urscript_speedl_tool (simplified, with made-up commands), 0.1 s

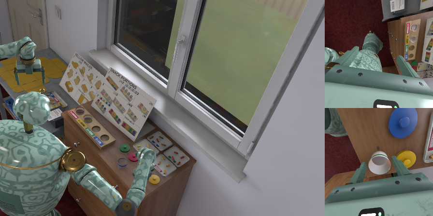R 114 1420 1020, 0 100 0, 73 0 69, 72. L -516 1073 1322, 0 100 0, 95 0 32, 110. Base. Camera 2404, 10 65 75, 99 -16 0

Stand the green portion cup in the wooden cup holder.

right: speedl(in_tool([0.000, 0.000, 0.000, 0.00, 0.00, 0.00]), a=5)
right: rq_move(134)
left: speedl(in_tool([0.000, 0.000, 0.000, 0.00, 0.00, 0.00]), a=5)
left: rq_move(0)
set_base([0.000, 0.000, 0.00])
